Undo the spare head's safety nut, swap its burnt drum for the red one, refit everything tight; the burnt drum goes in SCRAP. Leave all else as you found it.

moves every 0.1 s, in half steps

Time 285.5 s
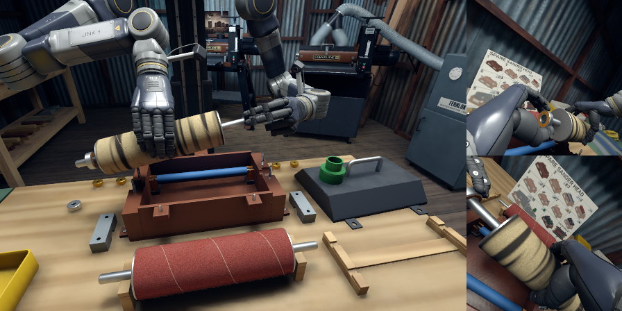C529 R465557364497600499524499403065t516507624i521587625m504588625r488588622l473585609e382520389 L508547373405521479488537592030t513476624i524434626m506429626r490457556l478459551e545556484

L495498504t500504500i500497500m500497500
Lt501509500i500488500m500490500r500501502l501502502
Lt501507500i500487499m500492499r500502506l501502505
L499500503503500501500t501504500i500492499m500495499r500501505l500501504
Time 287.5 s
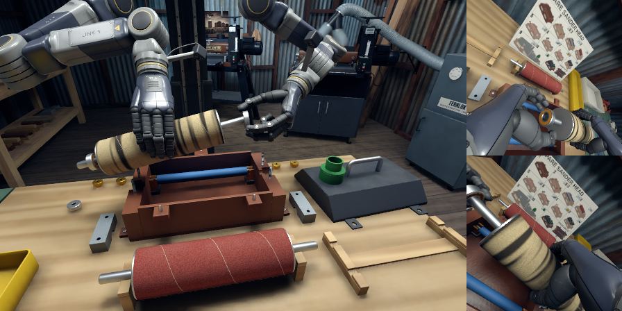C529 R465557364498600499523500403065t516508624i521587625m504588625r488588622l472585609e382520389 L508547372404522482474451583048t515484624i524422626m506422625r490460566l479461559e581525476

hold
Rt501554483i500472496r500492500l502497500
Lt500496500i500505500m500504500
Lt500488500i500512500m500512500
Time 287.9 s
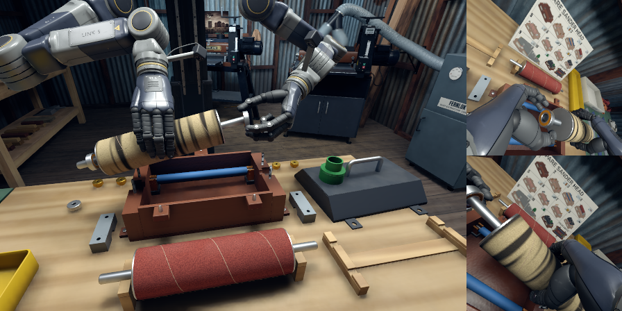C529 R465557365498600499523500403065t515508624i521587625m504588625r488588622l473585609e382520389 L508547372404522483474451583046t515484624i524423626m506423625r490460566l479461559e581525476

Li500512500m500512500
Lt500489500i500506500m500511500
Lt501500500m500501500
Lt501488496i499506498m500505497r500500499l500500499
Lt502476492i498512496m499510495r500500497l501500497
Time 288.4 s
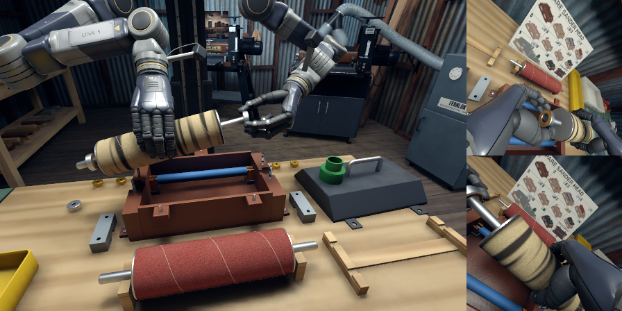C529 R465557364498600499523500403065t515508624i522587625m504588625r488588622l473585609e382520389 L508547372404522483474451583030t515477625i524433626m507432626r490460566l479461559e581525476

Lt503468489i498515495m499515494
Lr500500497l501499497
Li498515495m500515494r500500497l501500497
Rl500496501 Lt503470489l500500498
Lr500500497l500500498
hold
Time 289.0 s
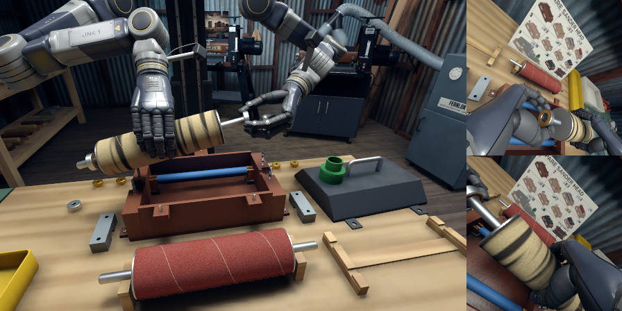C529 R465557364498600499523499403065t515508624i522587625m504588625r488588622l473585609e382520389 L508547372404522483474451583027t515475624i524434625m506432625r490460559l479461554e581525476

Lr500499497l500499498
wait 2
L502498504517496503500r500499499l500499499
L502498504536492506500
L503498503547488507500e531438453
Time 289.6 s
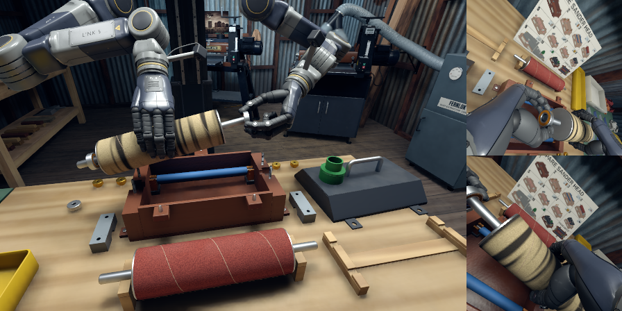C529 R465557365497600499523500403065t515508624i522587625m504588625r488588622l473585609e382520389 L508547372404521483473440575027t512474624i524434625m507432625r490459557l478459552e584521473

L504498505557486509500m499516494r499499499l500499499
L504496505560486510500
L504496505561486510500t509470490i498514496r500498499e513446441
L503498503561486510500
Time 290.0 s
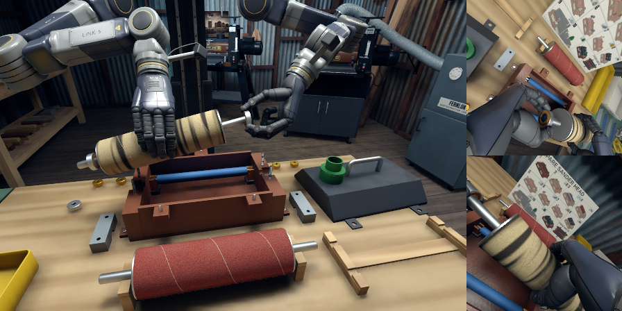C529 R465557365497600499524500403065t515508624i522587625m505588625r488588622l473585609e382520389 L509546373404522482473412539027t512474624i524434625m507432625r490458556l478458551e589508461

L503498503562488511500
L502496504560488512500e496466443
L502498504560486510500
L500498504561486510500
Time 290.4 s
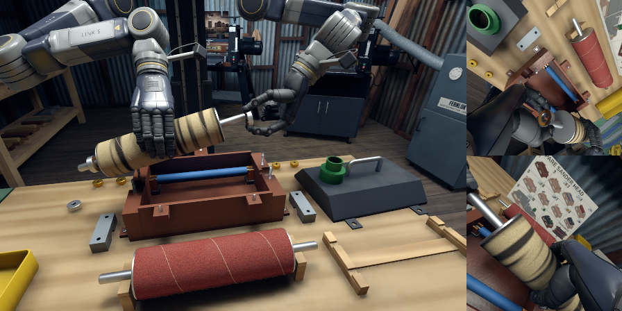C529 R465557364498600499523500403065t515508624i522587625m504588625r488589622l473585609e382520389 L509546372404522482479403493027t515475624i524434625m506432625r490457556l478458551e588500450

L500498504562488511500
L499496503560488512500e482490446
L499498503560486510500
L500498504560486510500
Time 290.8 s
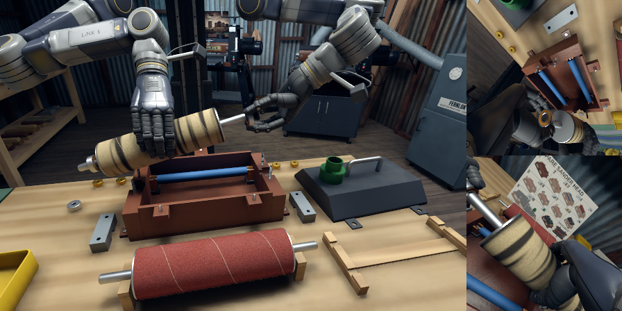C529 R465557364498600499523500403065t515508624i522587625m504588625r488589622l473585609e382520389 L510546372404522482490416447027t516475624i524434625m506433625r490457556l478458551e585498439

L498498505558488511500
L497500503551490510500
L499500503540492506500e482506471
L499498503521494504500
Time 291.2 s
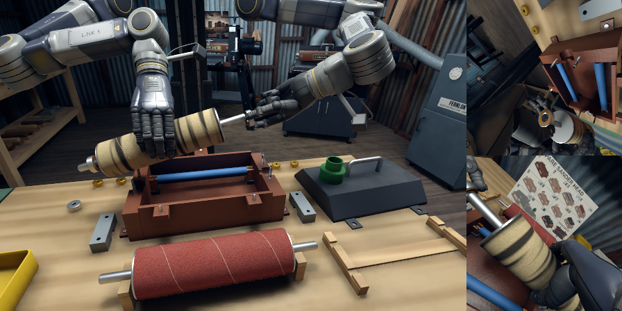C529 R465557364498600499523500403065t515508624i522587625m504588625r488589622l473585609e382520389 L510546373404522483501442419027t516475624i524434625m506433625r490457556l478458551e581500431

hold
hold
L500498504
hold
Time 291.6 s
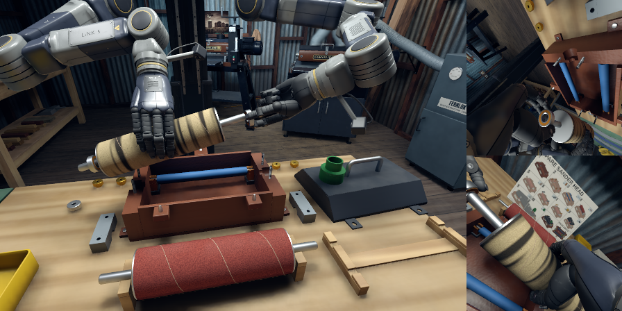C529 R465557365498600499523499403065t515508624i522587625m504588625r488589622l473585609e382520389 L510546373404522482502444417027t516475624i524434625m506433625r490457556l478458551e581500431

Lt502470489i497516495e496524500
Le491550504
L499498503500500500500e485562507
Le481564506
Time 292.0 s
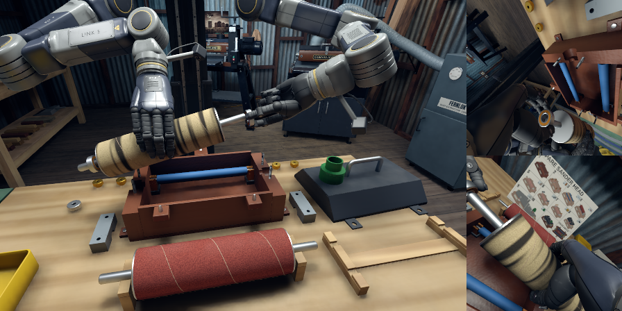C529 R465557364498600499523499403065t515508624i522587625m504588625r488589622l473585609e382520389 L510546373404522483502444417027t515475624i524434625m506432625r490457556l478458551e580509433

Le477562504
Le474558501
L497498503e471554498
Le466552498
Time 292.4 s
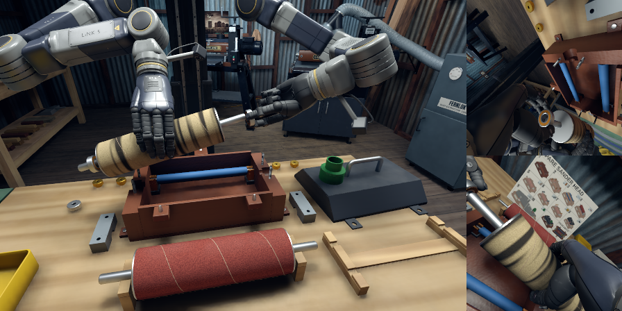C529 R465557365498600499523500403065t515508624i522587625m504588625r488589622l473585609e382520389 L510546373404522483502444417027t515475624i524434625m506432625r490457556l478458551e574522434

Le472538497
hold
hold
L504496505481504497500e516484506
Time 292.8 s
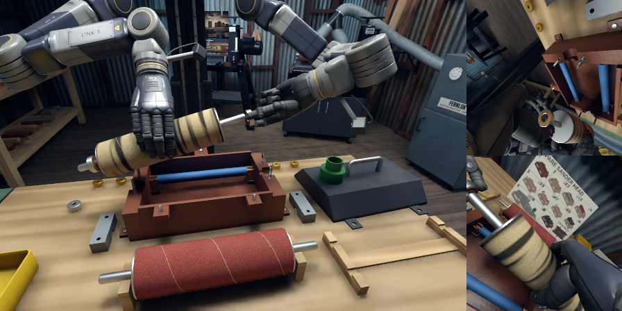C529 R465557365498600499523500403065t515508624i522587625m504588625r488589622l473585609e382520389 L510546373404522483502444417027t515475624i524434625m506432625r490457556l478458551e571527434

L511494506462510493500e535466519
L520492506442514489500e538468536
L524492509426516487500e529490550
L522494510419518486500e519512562
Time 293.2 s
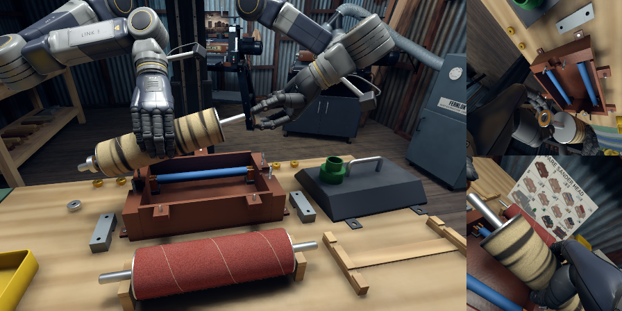C529 R465557364498600499523500403065t515508624i522587625m504588625r488589622l473585609e382520389 L514545373404522483490416447027t515475624i524434625m506432625r490457556l478458551e578522443

L519494509419518486500e508526567
Rr500493500l502496500 L519494507419518486500e492542569
L519494507419518486500
L517496508419518486500
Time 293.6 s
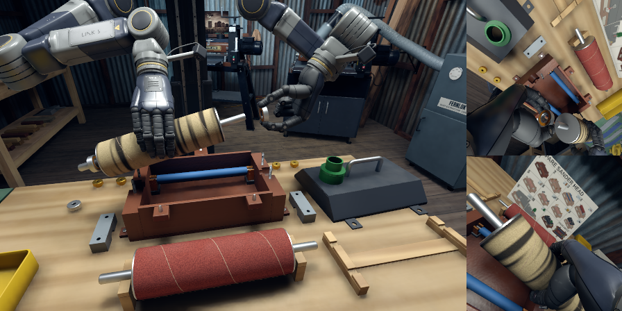C529 R465557365498600499523500403065t515508624i522587625m504588625r488589622l473585609e382520389 L518544374404522483477403508027t515475624i524434625m506432625r490457556l478458551e577531459

L515496509418518484500
Rl501497501 L515496509418518484500e448560574
L515498509419518486500e436558568
L514500511421520485500
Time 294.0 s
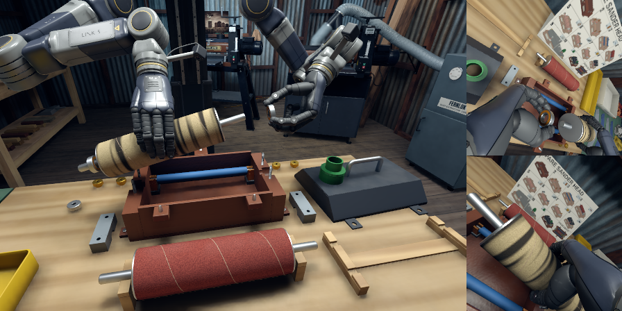C529 R465557365498600499523500403065t515508624i522587625m504588625r488589622l473585609e382521389 L522544376404521482472430565027t515475624i524434625m506432625r490457556l478458551e565545476

L516500510420518483500
L519502513426518481500
R499492503498498501500 L523506516439516477500
R497492503496488502500 L525514522467512465500e491500515
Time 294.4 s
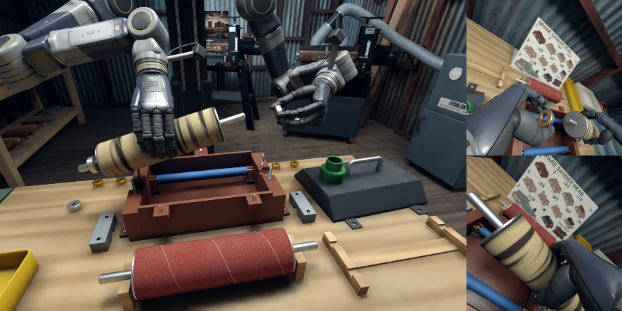C529 R465557365498600499524499403065t515508624i522587625m504588625r488589622l473585609e382520389 L526545378405526482477478595027t515475624i524434625m506432625r490457556l478458551e548555483

R495492504496474500500 L527522525491508451500
R492492506494460501500 L524528524502504446500
R489492505492448501500e440478527 L515530519502504446500
R489492505489442500500e436466529 L507536515504504446500
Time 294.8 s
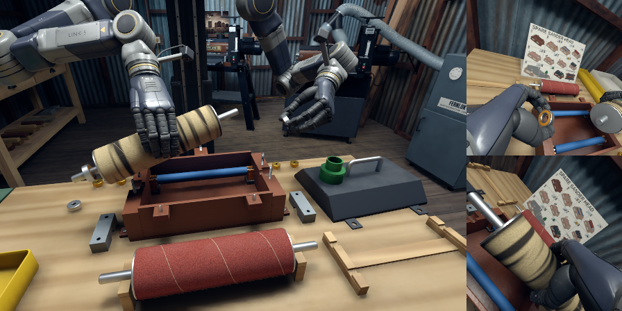C529 R464557365498600494550496414065t515508624i522587625m504588625r488589622l473585609e372518394 L532552382421559485475490596027t515475624i524434625m506432625r490457556l478458551e553551486

R491492504489440500500e442460528 L502542510505504447500e536474508
R494492505490440502500e453454521 L499548507506506449500e535476504
R493490503489440505500e462446513 L498552505505506447500e522486495
R495492504489440505500e473438503 L495554504505506447500
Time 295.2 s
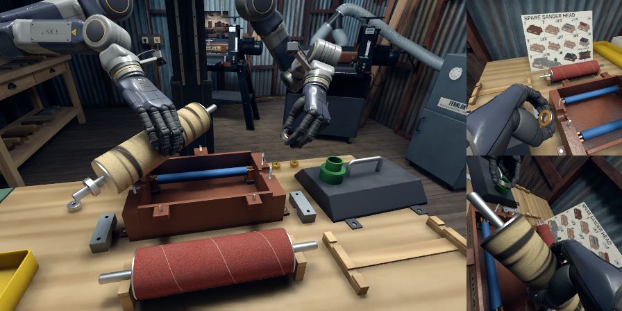C529 R462557365501599486584492446065t515508624i522587625m504588625r488589622l473585609e361509399 L533564383450586491476496597027t515475624i524434625m506432625r490457556l478458551e559547487

R495492504488440508500e484432494 L495556502507506448500t502470489
R497490503488440508500e493438490 L492558501507506448500
R499490503488440508500e501452488 L492560501506506449500
R499490503486442508500e508472488 L494558501505504458500
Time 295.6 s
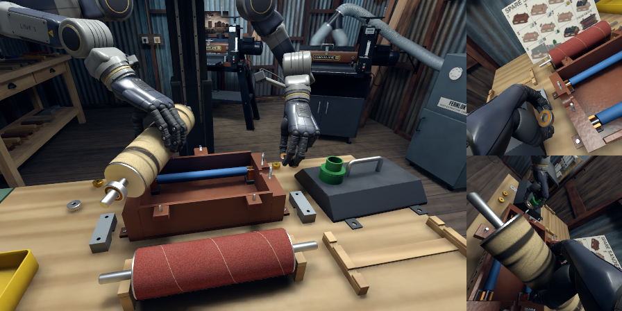C529 R461558365503598479599494489065t515508624i522587625m505588625r488589622l473585609e360496397 L533578384486599498480499598027t514474624i524434625m506432625r490457556l478458551e560547483

R500492504487442510500e512498488 L496554502504504470500
R502492504492442510500e517510484 L499550503502502484500
R501492502497442508500e524518480 L502546504
R501492502502442505500e530524478 L502542504
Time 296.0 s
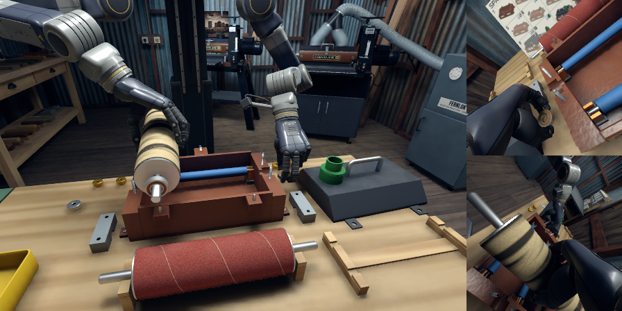C529 R461558364507597476595502532065t515508624i522587625m505588625r488589622l473585609e363498394 L533590384500600500482500598027t514474624i524434625m506432625r490457556l478458551e559549482

R501490502504442505500e536516473 L501534502
R501492502503442503500t503554483i498472496l500497501e542506468 L499526503
R500492500503442503500e545504469 L500518504t503477493i498512497m500512496e509494496
R498490501504442500500e548504470 L500508504t501492498i499504499m500504499
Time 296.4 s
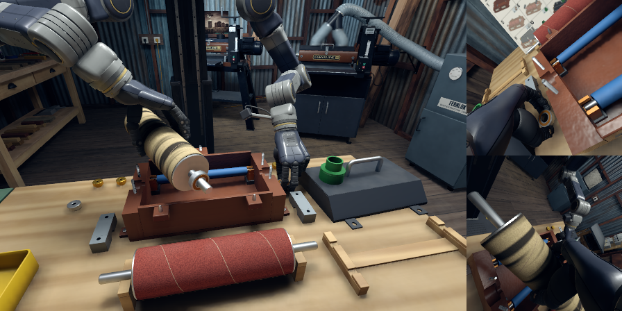C529 R461558364513598485571502570065t516508624i521587625m504588625r488588622l472585610e372501388 L533596383500600500482500598027t514474624i524434625m506432625r490457556l478458551e559548483

R499492503504442498500t502554483r501493499l501499500e549502472 Lt500501500i500499500m500499500
R499492503501442497500e552496470 Lt500502500i500498500m500498500
R498492501499442498500e553492472 L501498502t500502500i500496500m500497500
R500492500498442496500e554490474 L501482502t500504500i500496500m500496500
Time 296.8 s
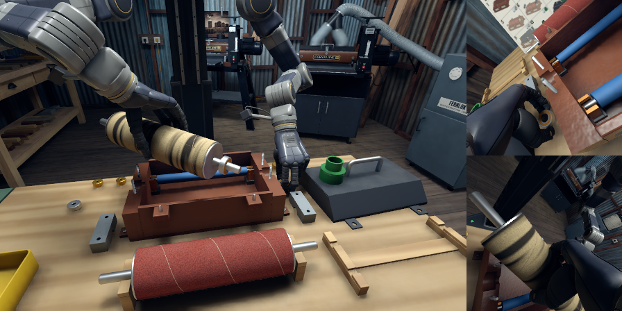C529 R461557364519598494534499594065t516508624i521587625m504588625r488588622l473585609e383501382 L533596383500600500482500598032t514477624i524431626m506430626r490457556l478458551e559548483

R500492500499442494500e550494480 L499460503499500503500t501508500i500491500m500491500r500502504l501502502
R498492501499442492500e547494483 L502436504498494514500t501506500i500493500m500494500l500501503
R498492501497446493500e545488484 L504422505495488528500t501503500r500502507l501502506
R499492503498456495500e536490488 L505422506495484542500r500500504l500501504
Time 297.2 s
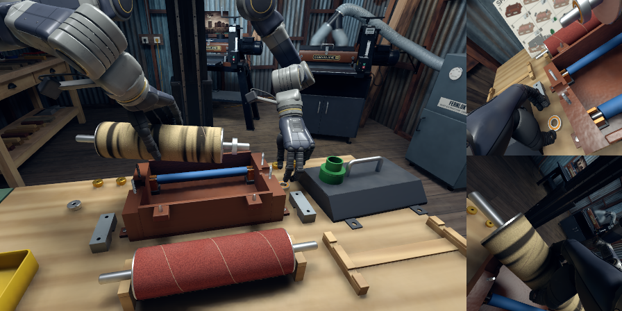C529 R462558364525597503491499600065t516508624i521587625m504588625r488588622l473585609e394500378 L533584383489599498477500597046t515484624i524423626m506423626r490459560l478460554e561547484

R499492503498470495500e525490491 L507430506495482548500r500500504
R503492503498484496500e517494494 L508436503496482550500l500500502
R511494504e514502498 L506440504499482551500r500500502
R523496507e522500495 L506442504500484553500r500500502
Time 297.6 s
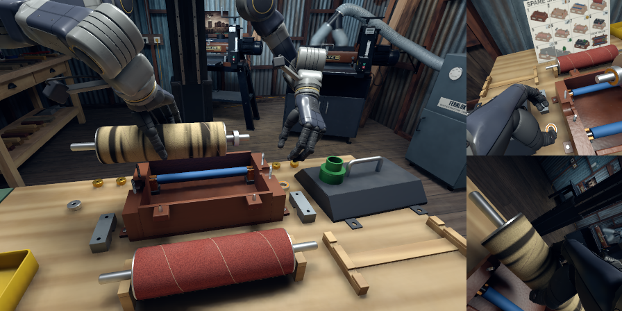C529 R463558364526596506476500597065t516508624i521587625m504588625r488588622l473585609e398500377 L534569384454588491465491593046t515484624i524423626m506423626r490459564l478461558e560546487

R533496509499502498500t500554483r500492500l500498500e524502496 L507444501502484554500l501500501
R543498512e534500493 L509446500504486553500r500501501
R547502512e541502495 L510448498504488553500l500500501
R544510511e542508496 L511448495504488553500
